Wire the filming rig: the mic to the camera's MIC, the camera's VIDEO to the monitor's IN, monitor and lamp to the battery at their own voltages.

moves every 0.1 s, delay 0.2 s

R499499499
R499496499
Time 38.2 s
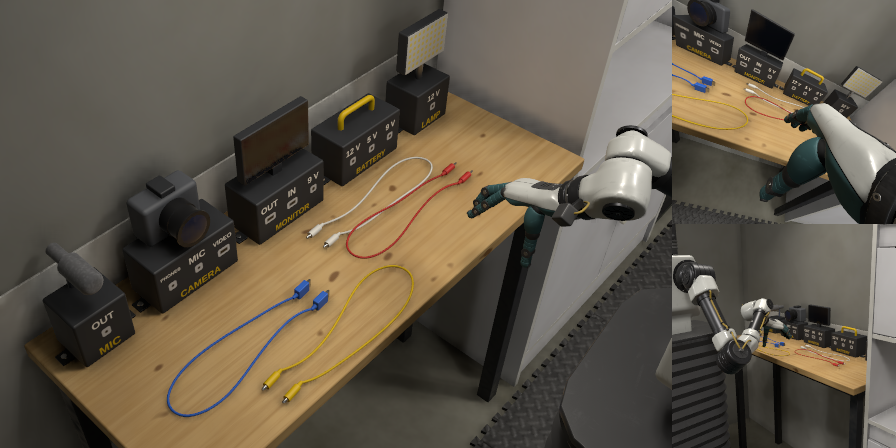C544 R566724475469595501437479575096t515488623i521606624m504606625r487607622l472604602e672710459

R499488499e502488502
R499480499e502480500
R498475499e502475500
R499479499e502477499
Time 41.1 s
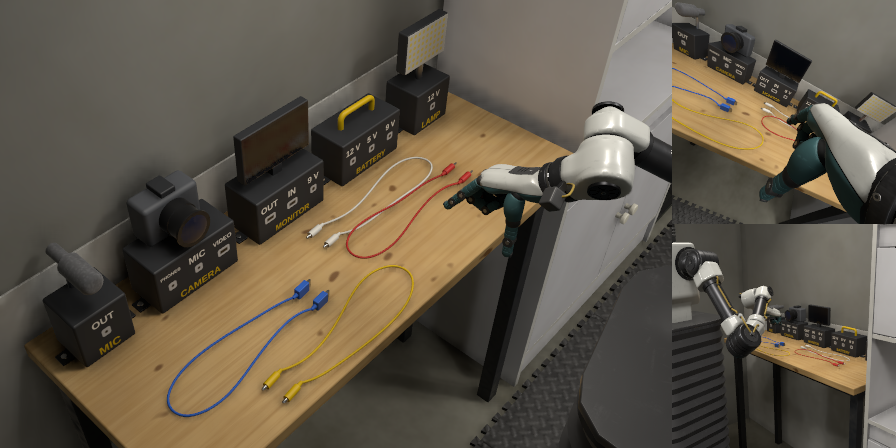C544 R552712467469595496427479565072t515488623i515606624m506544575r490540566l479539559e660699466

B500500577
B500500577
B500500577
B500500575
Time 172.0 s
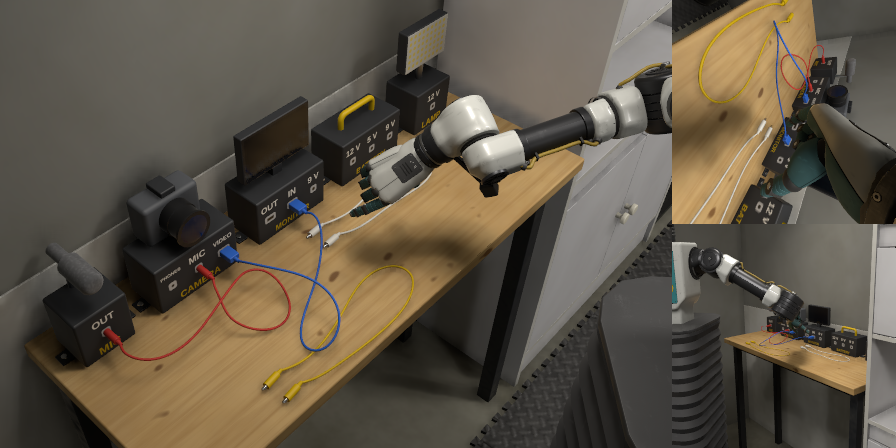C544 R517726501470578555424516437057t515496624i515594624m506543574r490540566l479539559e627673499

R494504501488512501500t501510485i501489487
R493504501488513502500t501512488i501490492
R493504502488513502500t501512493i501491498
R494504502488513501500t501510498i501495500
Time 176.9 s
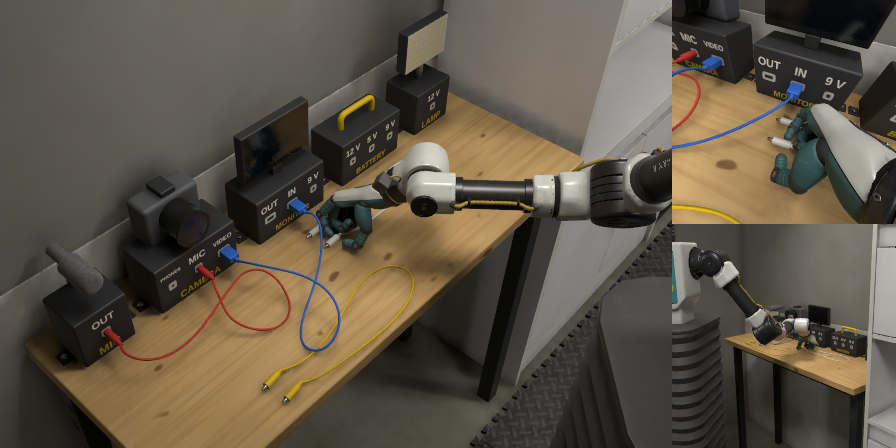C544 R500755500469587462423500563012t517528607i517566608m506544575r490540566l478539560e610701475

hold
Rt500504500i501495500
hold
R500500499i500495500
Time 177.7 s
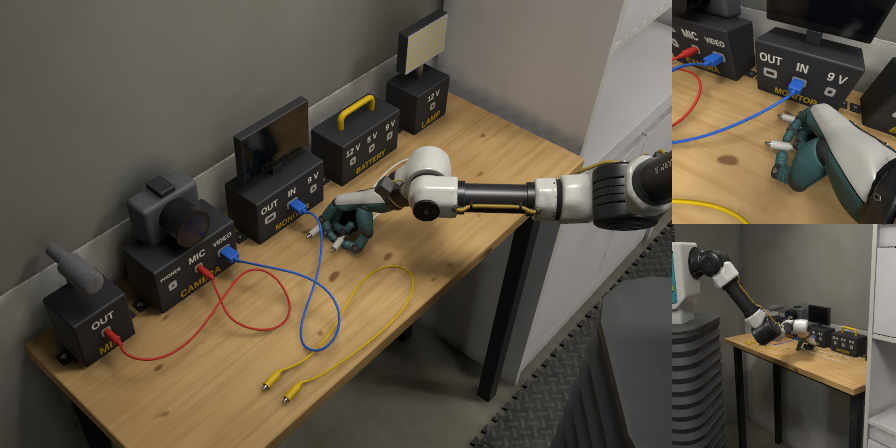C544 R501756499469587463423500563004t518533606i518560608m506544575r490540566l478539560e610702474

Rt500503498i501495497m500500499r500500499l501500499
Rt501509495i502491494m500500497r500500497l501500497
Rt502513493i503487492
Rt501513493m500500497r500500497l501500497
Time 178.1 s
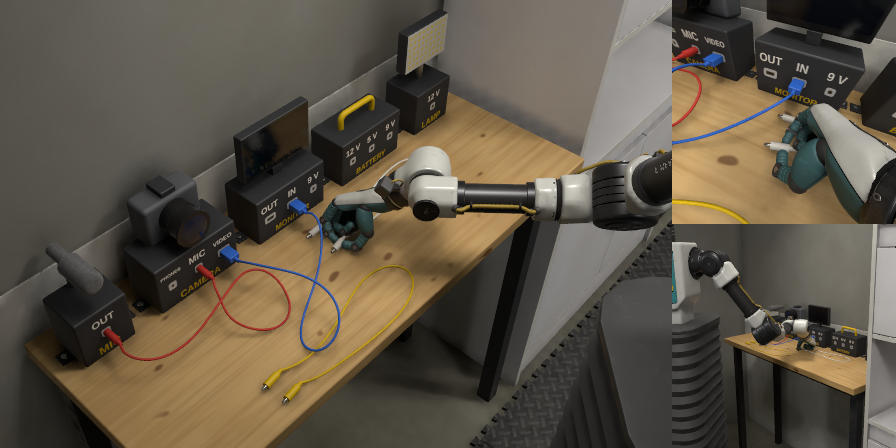C544 R501756499469587463423500563002t518534606i518558608m506544574r490540566l479539560e610702474

R500498499t500510495i501491496m500500497r500500497l501501497
Rt500506498i501495499m500500497r500500497
Rm500500497r500500497l500500498
Rm500500497r500500497l500500498
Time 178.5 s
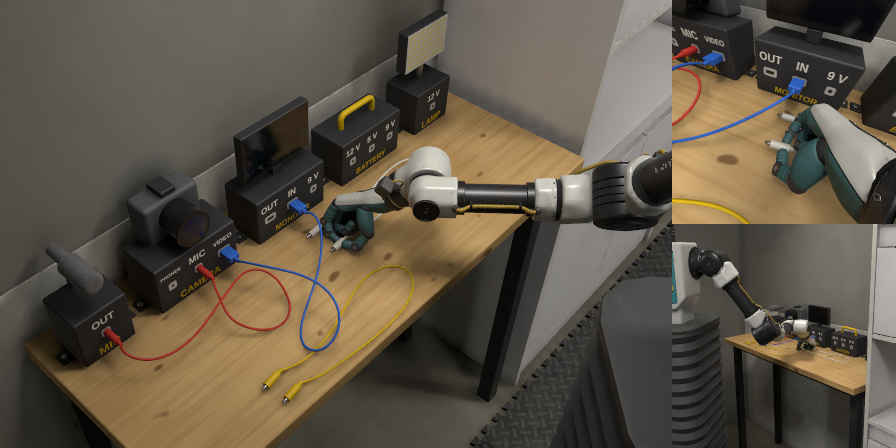C544 R501756499469587462423500563000t519535606i519556607m506544570r490540562l479539556e610702474

R500497499t500506497i501494497m500500497l500500498
R500488498m500500497r500501498l500501498
R500476499
R501463499m500501498r500501498l500501499
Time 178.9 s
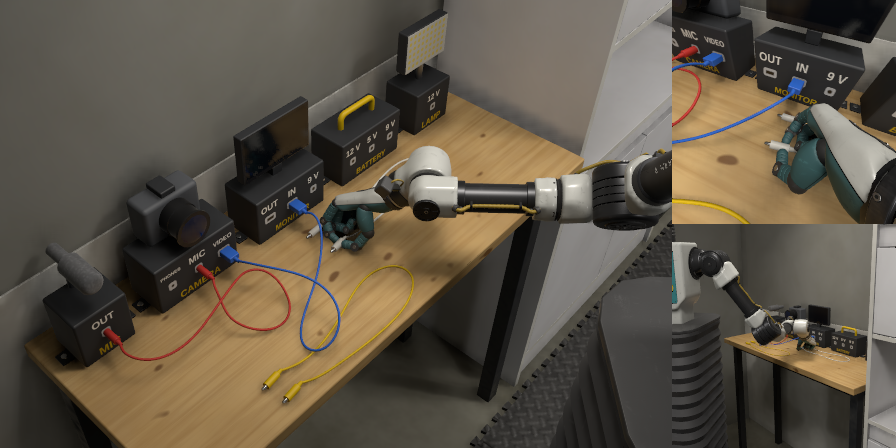C544 R501756499469587463423500563001t518534606i519556608m506544566r490540559l479540553e610702474

R502455500500501500500
R506456505500506500500t500507496i501493496m500501498r499501499l500501499
R512464510499512499500t501509495i502492495r499502499
R516479513499515499500t501510495i502490495
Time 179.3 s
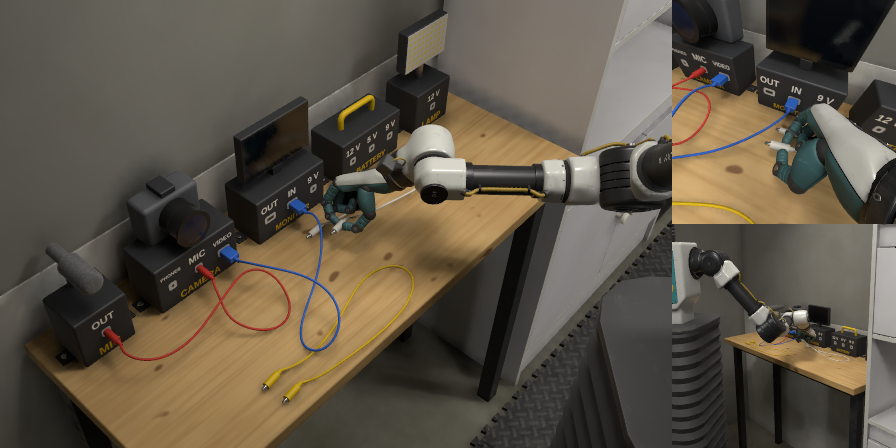C544 R501742500469588463423499564001t518534606i519556608m506545564r491541557l479541552e614696481

R517493514500517499500t501512494i502489494
R517500515500518499500t501513492i502488493
R517500515500518499500t501512493i502490494
R518500515500518499500t500507496i501493497r500501499
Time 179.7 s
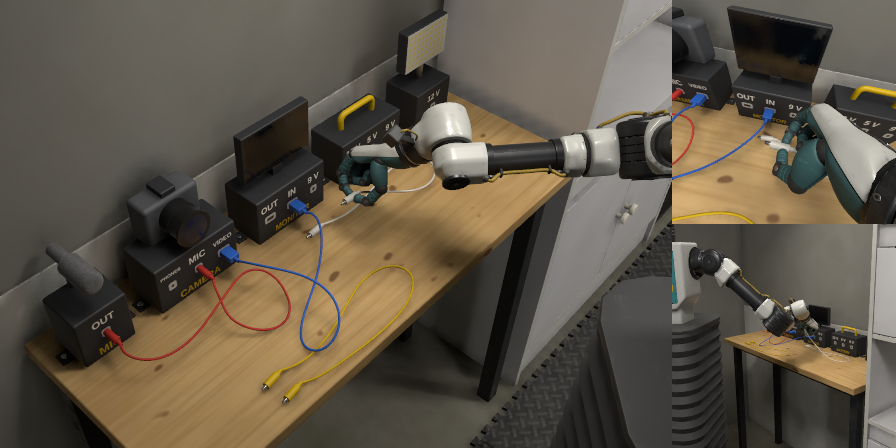C544 R507732506463588470438501579001t518535606i519556607m506545562r490542556l478542551e621689488

R518500515500518499500t500506497i501494497
R517500515500519499500
R517500516500519498500
R517500516500518498500
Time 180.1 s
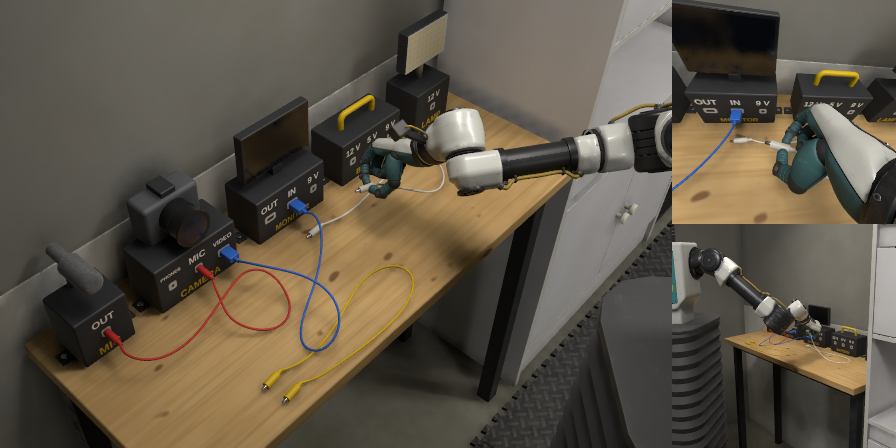C544 R515733513457588481461502592001t518534606i519556608m506545562r490543556l478542551e626686490

R517500515500518499500
R517500515500518499500
R517500516500518498500
R517500516500518498500
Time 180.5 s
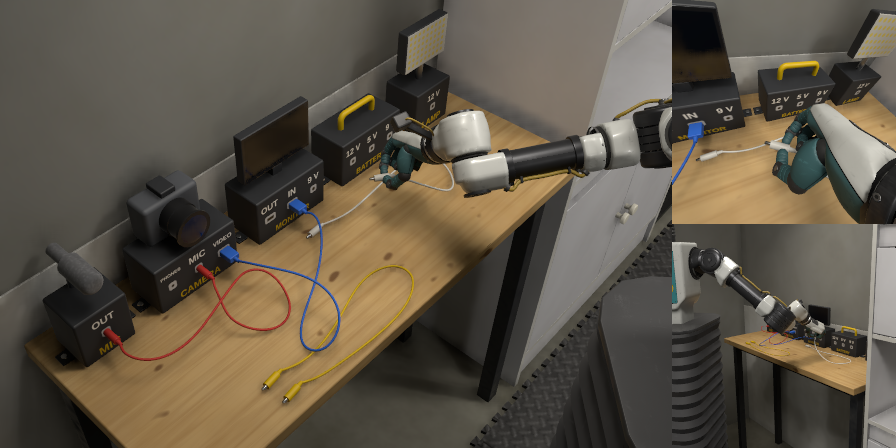C544 R522734521455589493488502599001t518534606i519556608m506545562r490543555l478542551e628685491

R516500515500519498500
R516500515500518498500
R516500515501518499500
R516500516501518499500
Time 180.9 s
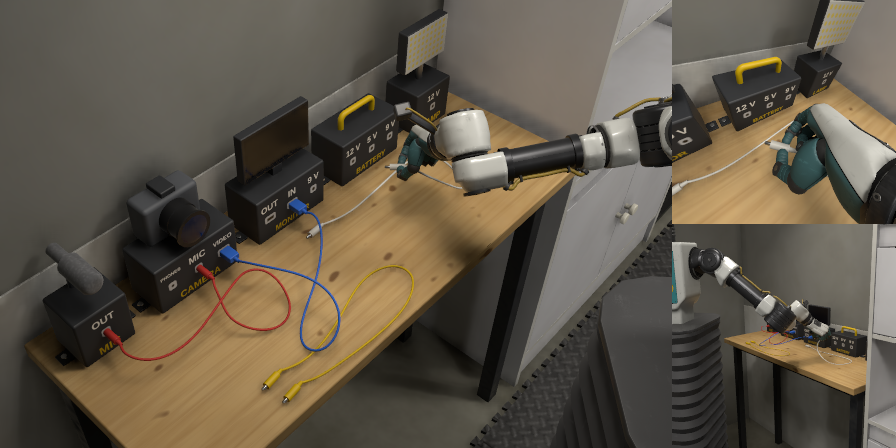C544 R530734528457590504516503599001t518534606i519556608m506545562r490543555l478542551e627685491

R516500515500518498500
R516499515500518498500
R516500515500518499500
R516500516500519499500
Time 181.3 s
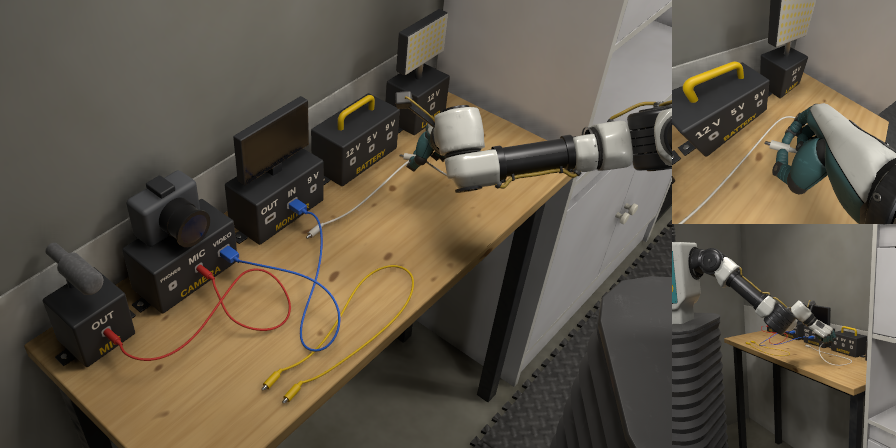C544 R537735536461591516542502591001t518534606i519556608m506545562r490543555l478542551e625686491

R514502517500518498500
R502510522500514499500
R490518526500510499500
R484519521t500507496
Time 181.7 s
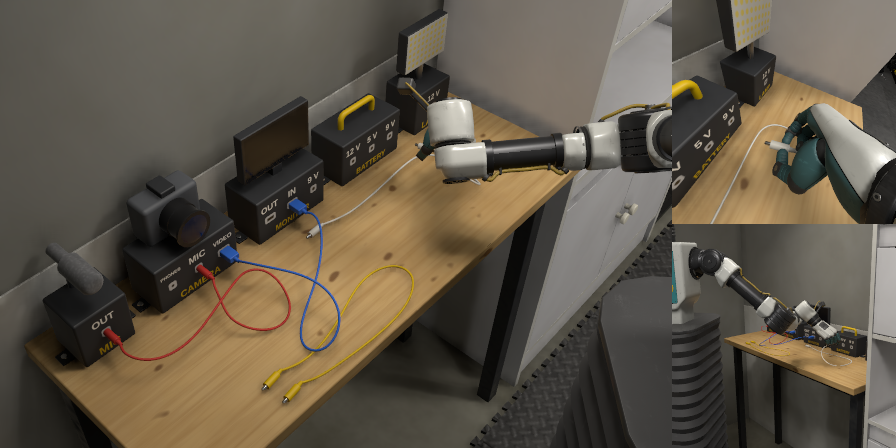C544 R544736544469592525564501576001t518534606i519556608m506545562r490543555l478542551e620687490

R484515513t500509495i501492496
R491507506t501511494i502491495
Rt501512493i502490494
R501498499t501511494i502491495
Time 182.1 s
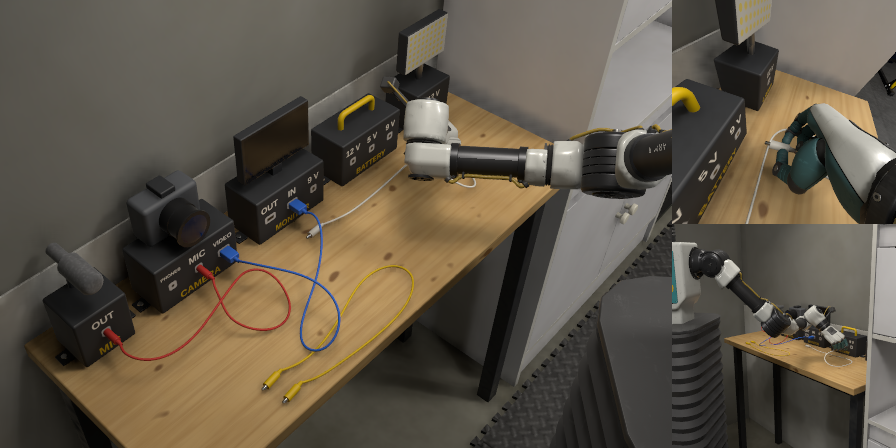C544 R539744553472592527571501570001t518534606i519556608m506545562r490543555l478542551e605694483

Rt500506497i501495498
R499498500501500501500
R494498504503501502500
R489499508504501504500i501494497
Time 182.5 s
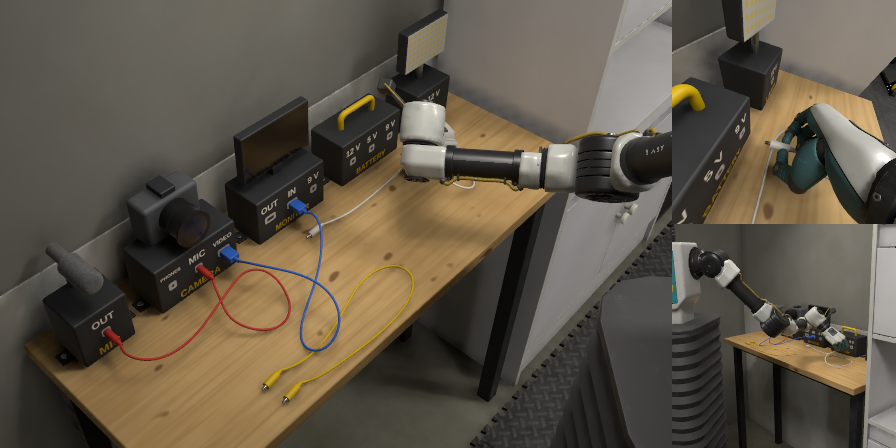C544 R539744554472592528571500570001t518535606i519556608m506545562r490543555l478542551e604694482

R488499510505501505500
R489498510505501505500
R492498506
R496498503501501501500
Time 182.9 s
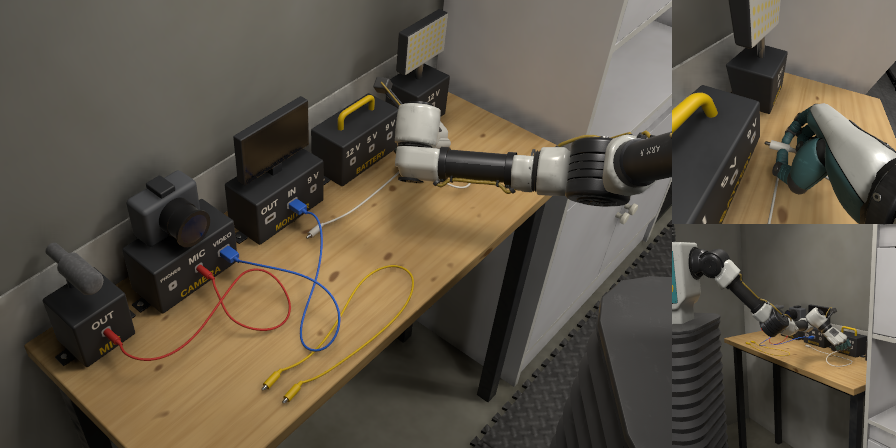C544 R535745557468589533572500570001t518534606i519556608m506545562r490543555l478542551e600695480

R497497502
R498498502
R497498502
R497498502t501507496
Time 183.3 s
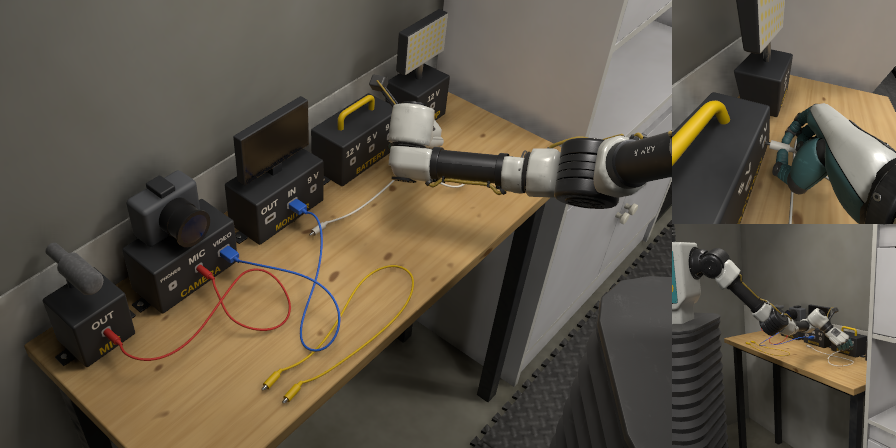C544 R532745560466587535573501569001t518534606i519556608m506545562r490543555l478542551e596695479

Rt501509496i501492496
Rt502510495i502491495
Rt502512494i502489494
Rt502513493i502488493
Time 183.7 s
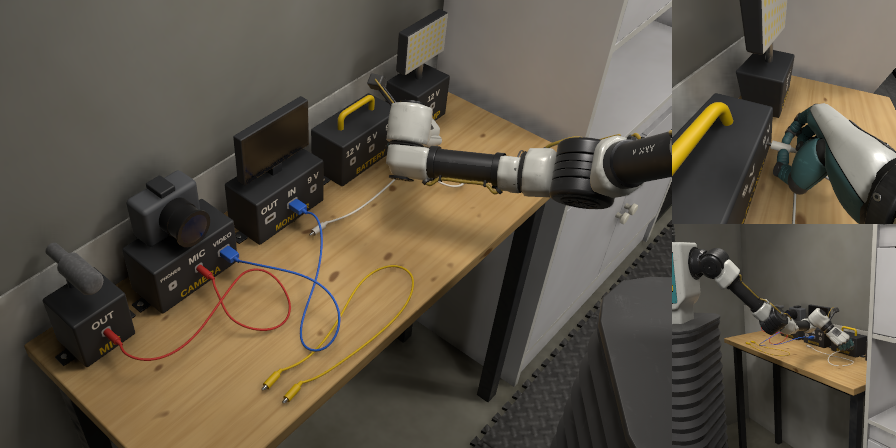C544 R531745561466587535573501569001t517535606i519556608m506545562r490543555l478542551e594694479

R498497501t503517490i503484490r500500501
R497497502t504521486i504480486
R495497502t504522486i501479484
R495497502t506523485i504478483
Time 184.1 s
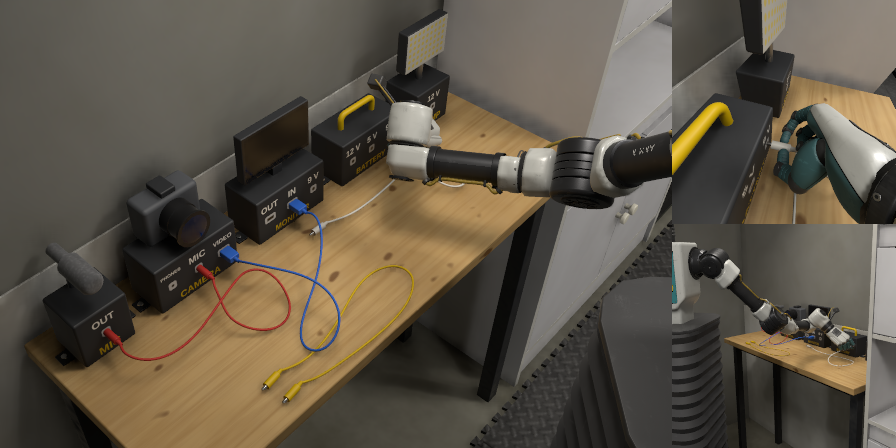C544 R531745561466587535573501568001t517535606i522557609m506545562r490543556l478542551e594694479

R495497504i505478484r500500499
R494497504
R493497505
R493496505
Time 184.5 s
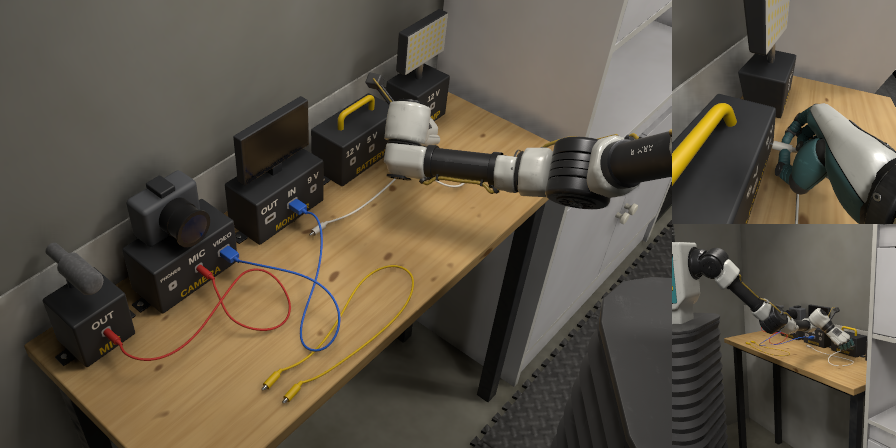C544 R530745561466587535573501569000t515536605i519556608m506545562r490543556l478542551e592694479

R492496506
hold
hold
hold
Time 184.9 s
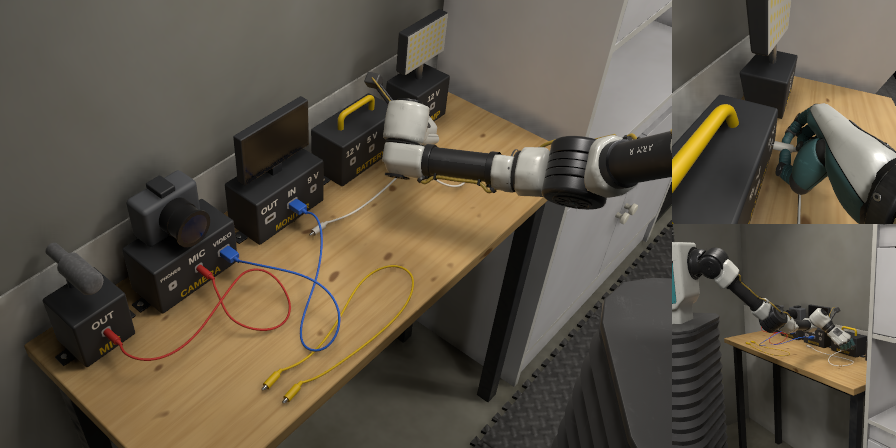C544 R530745562466587535573501569000t515536606i519556608m506545562r490543556l478542551e590693478

hold
R497496501t506522486
R499496499t505520488i504480486
R501496497t505518489i504481488
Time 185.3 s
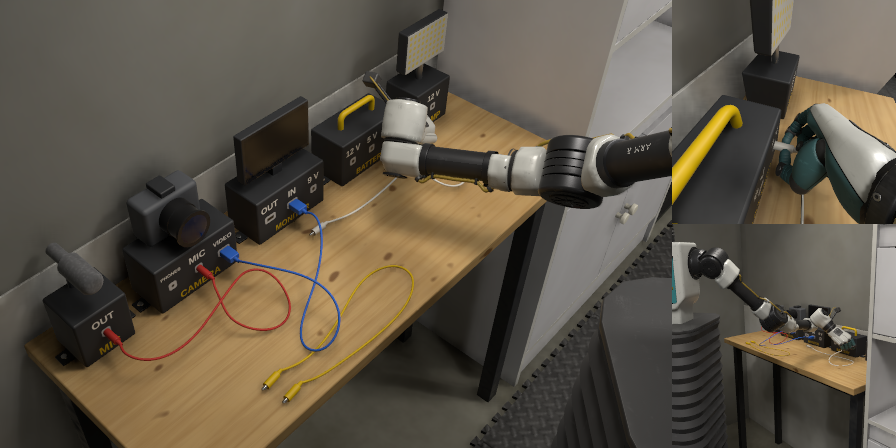C544 R529745563466587535573501568000t515536606i519556608m506545562r490543556l478542551e589693478

R502496496i504482488
R502496496t504517490i503483489
R502497496t503515491i503485490
Rt503515491
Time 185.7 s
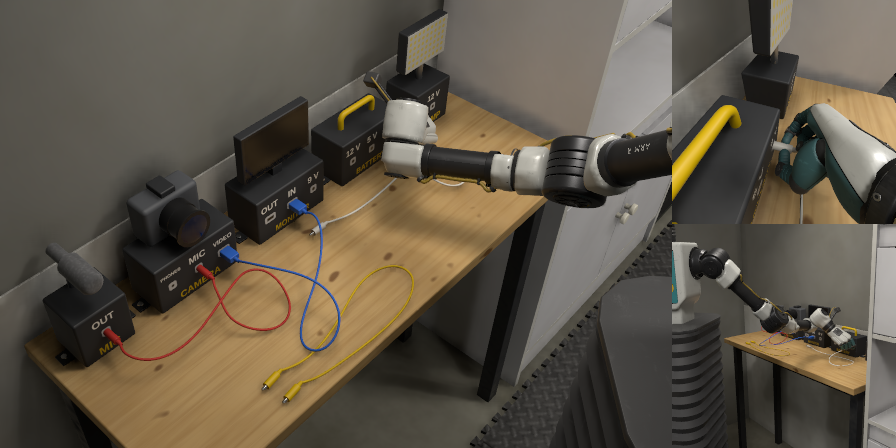C544 R529745562466587535573501569000t516536606i519556608m506545562r490543556l478542551e592694479

Rt503516491i503484489
R501497498
hold
hold
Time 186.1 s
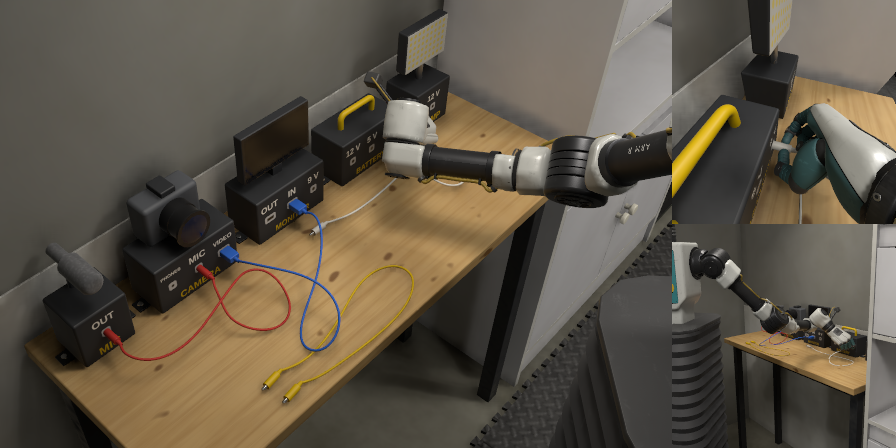C544 R530744562466587535573501569000t516535606i519556609m506545562r490543556l478542551e592694479

hold
Rt502514492i503486491
Rt501506497i501494497
Rt500499500i500501500
Rt500497500i500503500
Rt500495500i500504499
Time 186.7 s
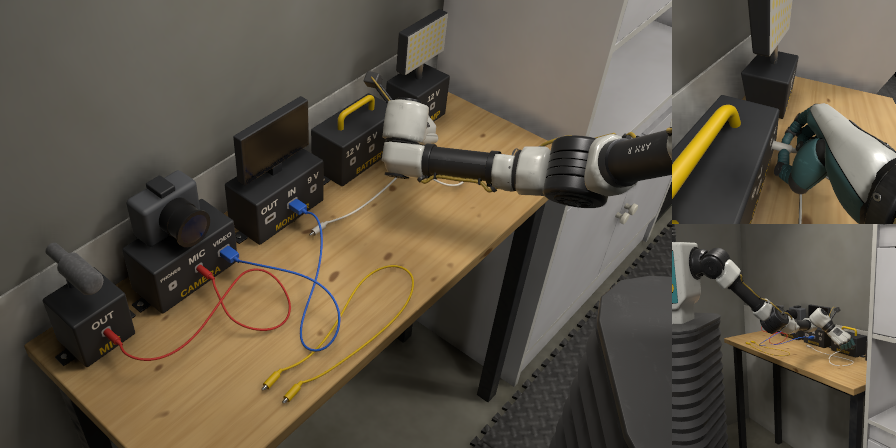C544 R530744562466587535573501569001t516535606i518556609m506545562r490543556l478542551e592694479

Rt500490500i499511499m500499504r500499504l500499503
Rt501494500m500498507
Ri499505500m500499509r500498507l501498506
Rt501501500
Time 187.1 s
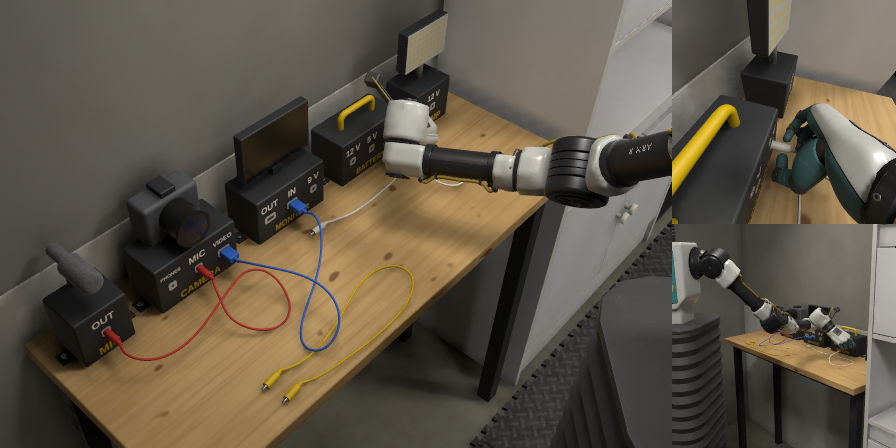C544 R530744562466587535573501569013t516527607i518565608m506544565r490542558l478541552e592694479

Rm500500504r500501503l500500503
Rm500500503r500500502l500500502
R503489497r500500502l500500502
R505479494
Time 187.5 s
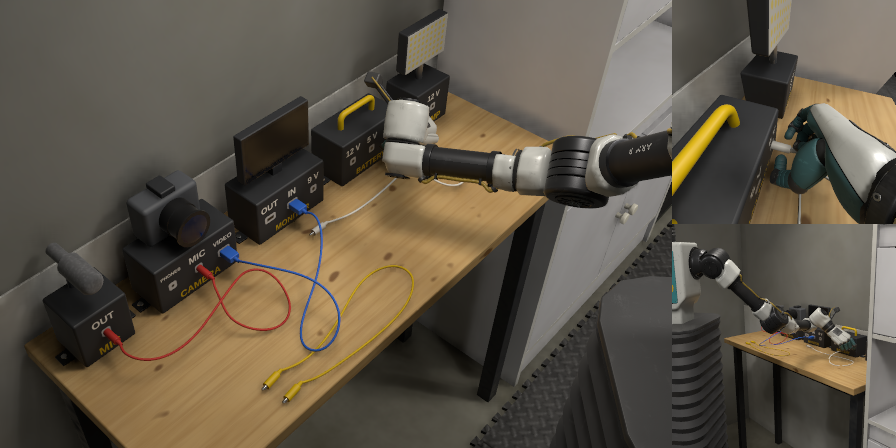C544 R530744562466587535573501569014t517527607i517567608m506543573r490542563l478540557e592694479

R510472490r500499501
R514471485r500499501
R514472479500496500500
R511475472500492500500
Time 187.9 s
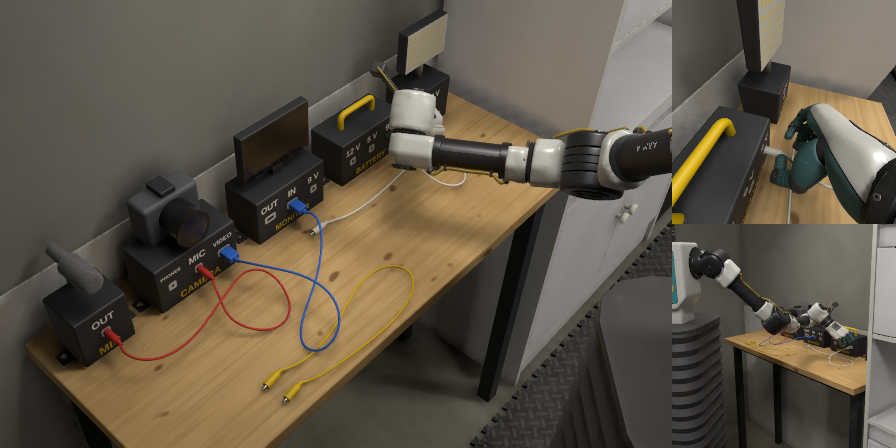C544 R533736559466587536573500569013t517527607i517567608m506543574r490541565l478539559e599693482

R501484471499487500500
R488494475499483500500
R481500478500481500500
R479501479500481499500
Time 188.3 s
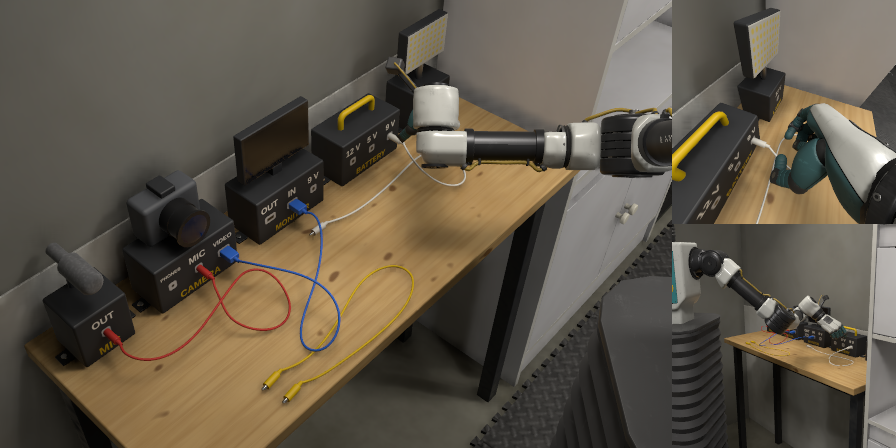C544 R535728548461587530562501578013t517527607i517567608m506543574r490540566l478539559e614689489

R480501479500482499500
R480500479500482500500
R481500480500482500500
R480500480500481500500
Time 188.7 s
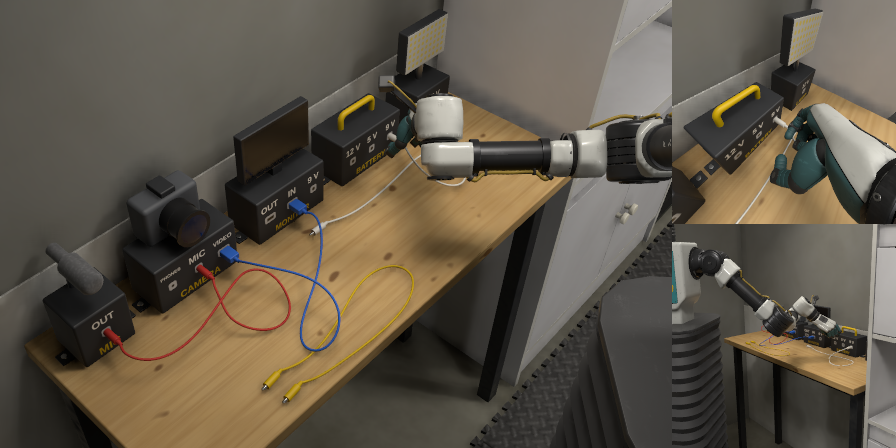C544 R526729539455587519539500592013t517527607i517567608m506543574r490540566l478539559e616690487

R480501480500481500500
R480500480500482501500
R480500479500481501500
R480500479500481500500
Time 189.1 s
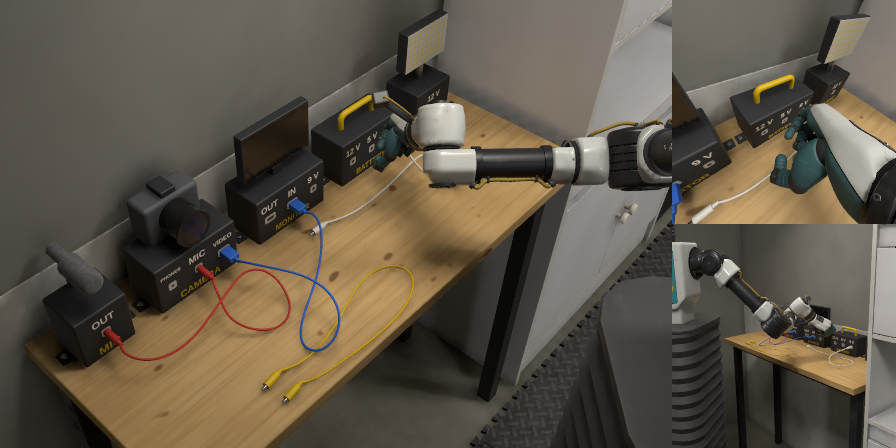C544 R517730530452588506512500599013t517527607i517567608m506543574r490540566l478539559e617692486

R480500480500482500500
R480500480500482500500
R480500480500482500500
R479501480500482500500
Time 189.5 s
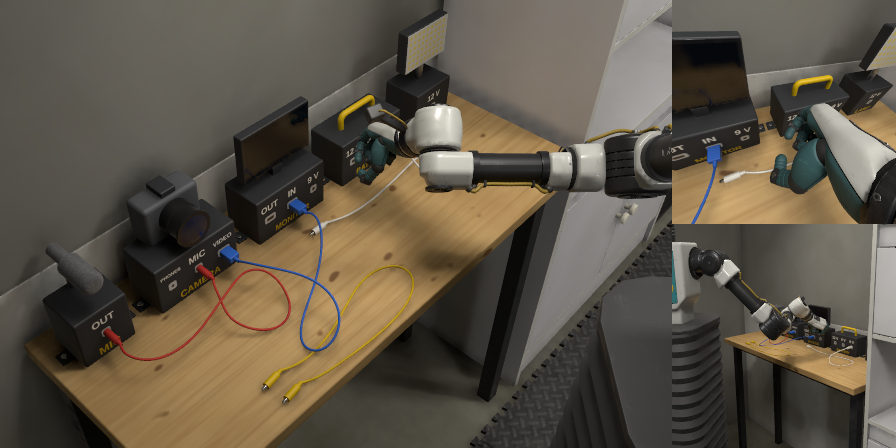C544 R508730521452587492484500599013t517527607i517567608m506543574r490540566l478539559e615694484

R481511482500484500500
R484523485500487500500
R490527490500493500500
R495524495
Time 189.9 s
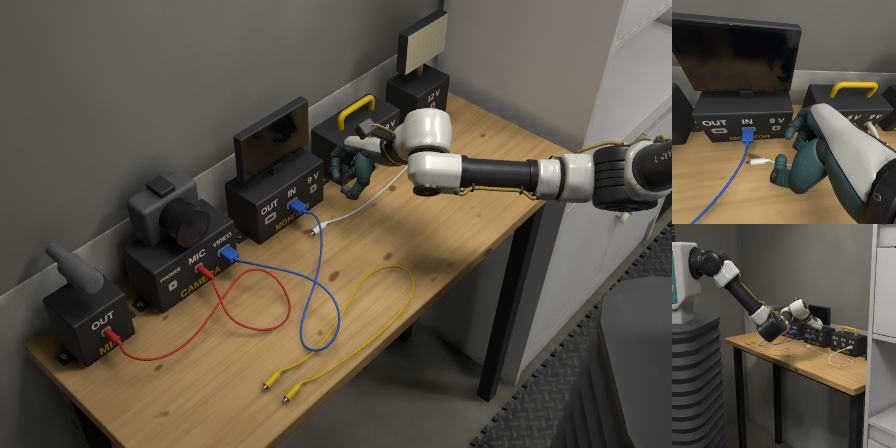C544 R500735513456588480460500592013t517527607i517567608m506543574r490540566l478539559e611697480

R499515498
hold
R501499499
R501499499
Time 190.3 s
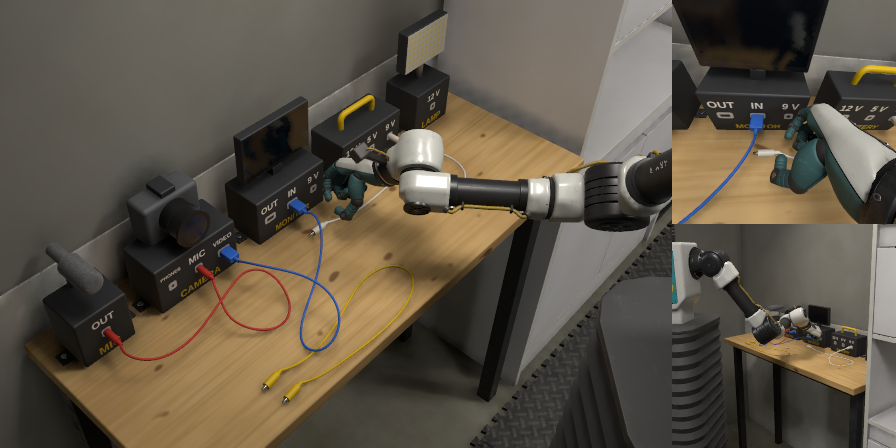C544 R498743511457587478456500590013t517527607i517567608m506543574r490540566l478539559e607702474

hold
hold
hold
R500498500
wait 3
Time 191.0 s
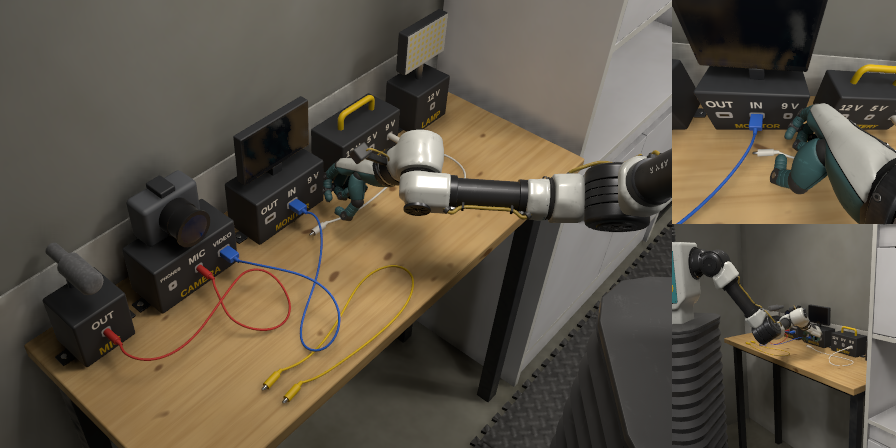C544 R498744512457587478456500590013t517527607i517567608m506543574r490540566l478539559e607702474

R495506498
R490514496
R488518494501499501500
R489517494
R492514495
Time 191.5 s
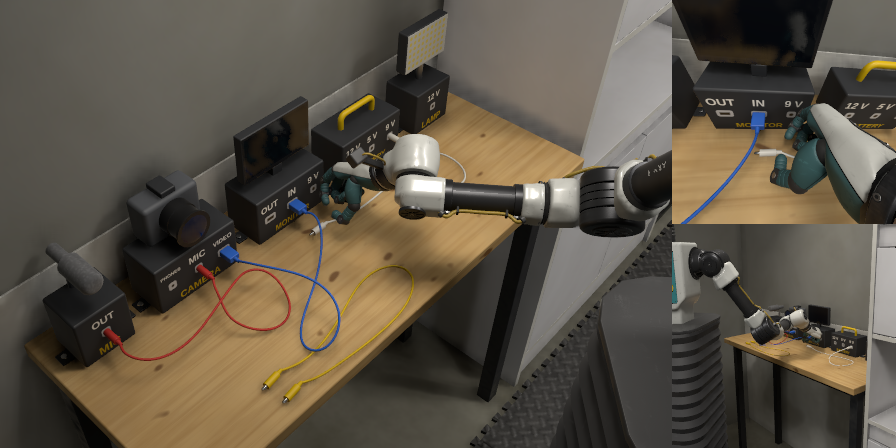C544 R496747511457587478456501590013t517527607i517567608m506543574r490540566l478539559e604703471

R496511497
R499508498
R500506499
R500503499
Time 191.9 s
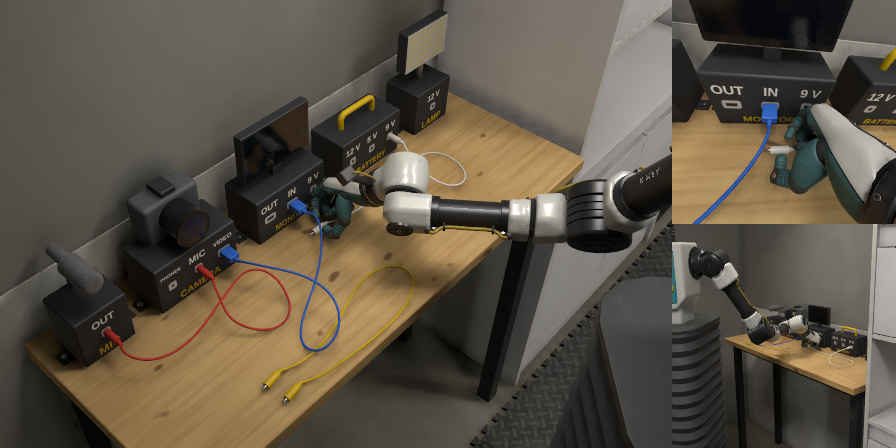C544 R492754509456587479455499589013t517527607i517567608m506543574r490540566l478539559e599705466

hold
R500500499
hold
Rt500505500i501495500
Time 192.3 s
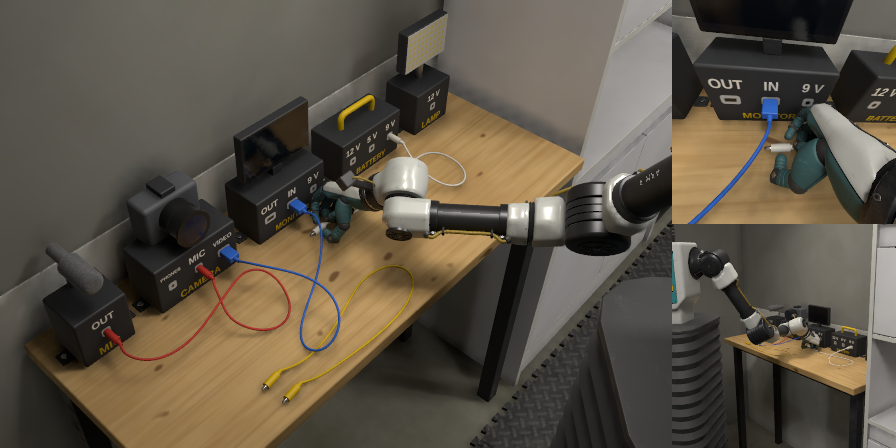C544 R492756509456587479455499590013t518527606i517567608m506543574r490540566l478539559e598705465

hold
Ri501495500
Ri500495500
Ri500495500
Rt499502500i500495500
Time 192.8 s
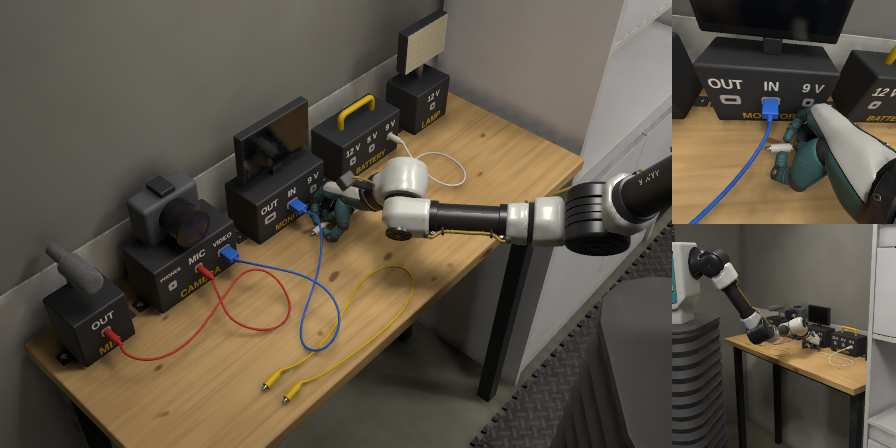C544 R492756509456587479455499590007t518531606i518562608m506543574r490540566l478539559e598705465

Rt500503500i501495500
Rt500501499i501498498
Rt500507497i501493496m500500498r500500498l500500498
R500500499t501512494i502489493m500500497r500500497
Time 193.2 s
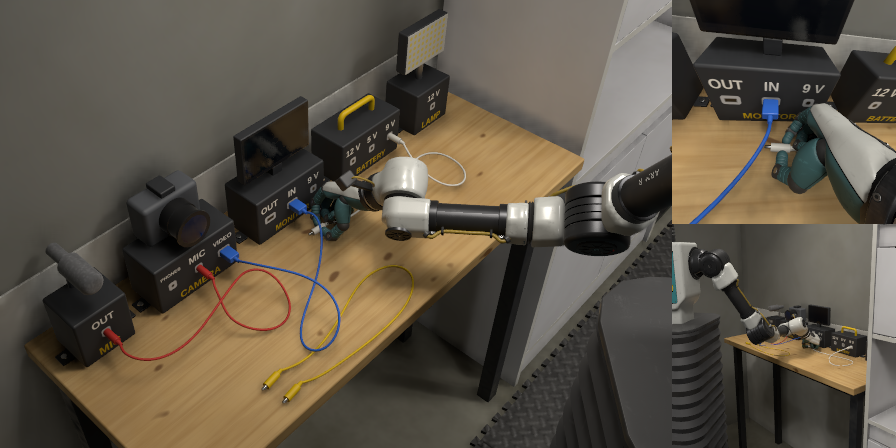C544 R492756509456587479455499590003t518532606i518557608m507543574r490540566l478539559e598705465

Rm500500497l501500497
Rt501513493i502489493m500500497r500500497
Rm500500497r500500497l501501498
Rt500514493i501487493m500500497r500500497l501501498
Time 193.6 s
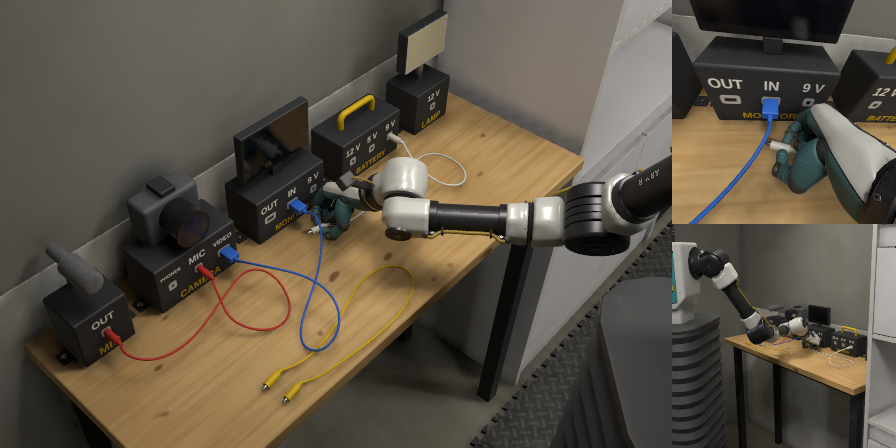C544 R492756509456587479455499590001t519534606i519556607m507543571r490540563l479539557e598705465

Rm500500497r500500497l500500498
Rt501515492m500500497l500500498
Rm500500497r500501497l500500498
R501499499
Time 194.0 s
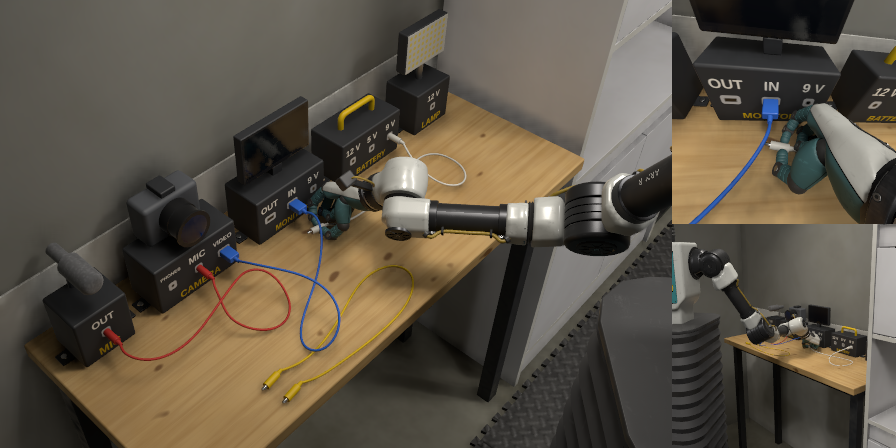C544 R492756509456587479455499590001t518534606i521556607m507543568r491540560l479540554e598705465

R504493500499502500500t502515491i501486492m500501498l500501498
R508487502499504500500m500501498r499501499
R510485503498508500500t501511493i501490494
R511488503496512501500t500507496i501494497m500501498r499501499l500501499
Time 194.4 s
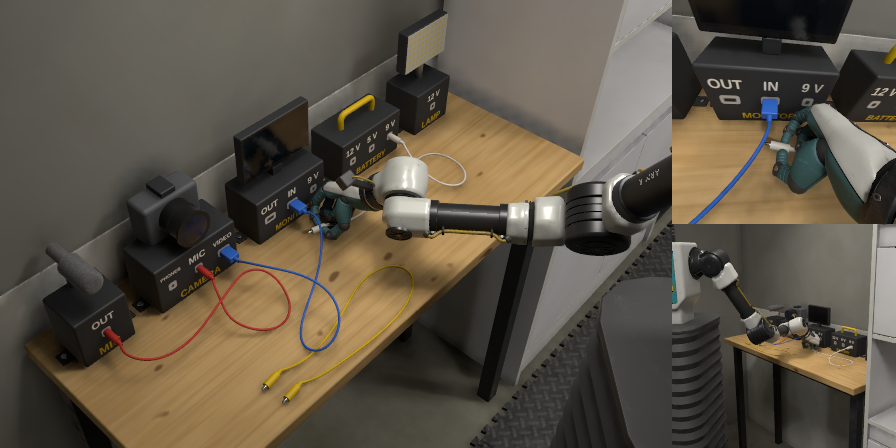C544 R493755509456587479457500590000t518534607i520556608m507544565r491541557l479540552e599705466

R510490502494515501500m500501499r500501499
R510491502494517501500r500502499
R507492501494517501500
R505494500494517501500
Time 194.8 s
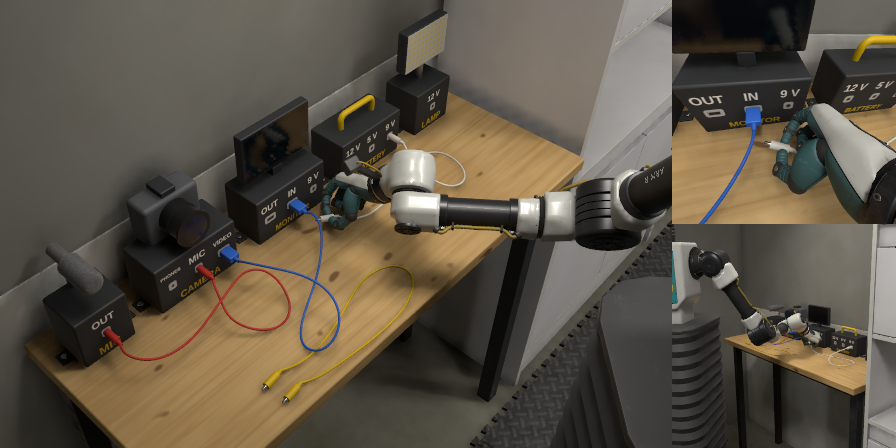C544 R497750511452586481472505596001t518534606i520556608m507545562r490542556l478542551e603705467

R502495500494516501500
R502496499494516500500
R502497499494517500500
R501497499494517501500
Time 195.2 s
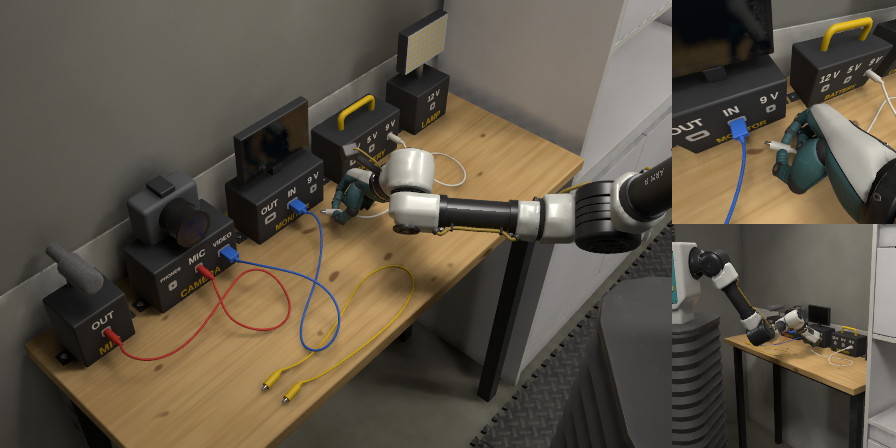C544 R499748512447583486497514599001t518534606i519556608m507545562r490543556l478542550e602705466

R501496499494517501500
R502496499495516500500
R502496499494516500500
R501497499494517501500
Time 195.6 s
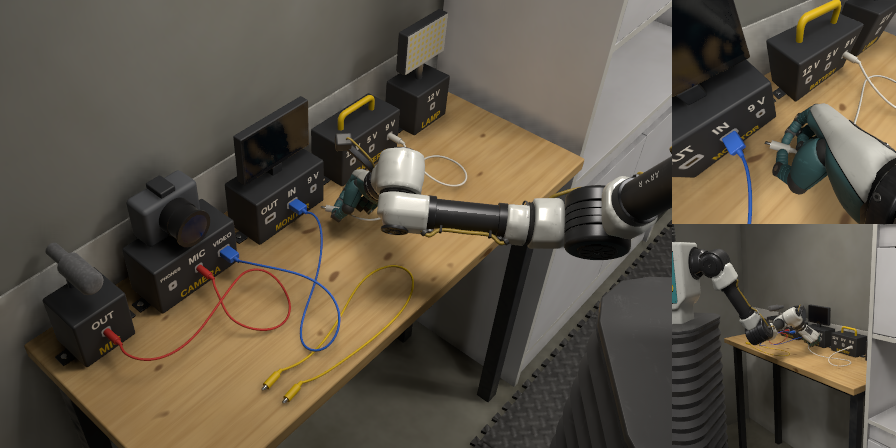C544 R499747512443582493521523595001t518534606i519556608m507545562r490543556l478542550e598706464

R501496499494517501500
R502496498494517500500
R501496499494517500500
R501496499494516501500
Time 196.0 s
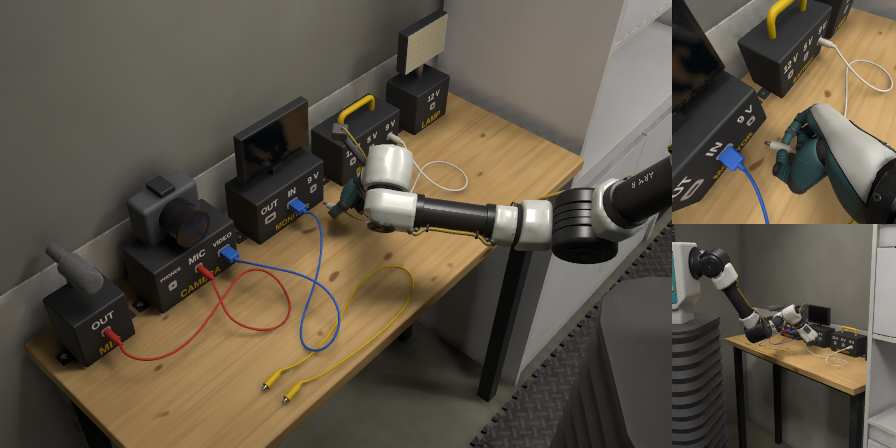C544 R500746513441581500544531584001t518534606i519556608m507545562r490543556l478542550e592705461

R501496499495516501500
R501496498495515501500
R501497498496512500500
R501497499497508500500
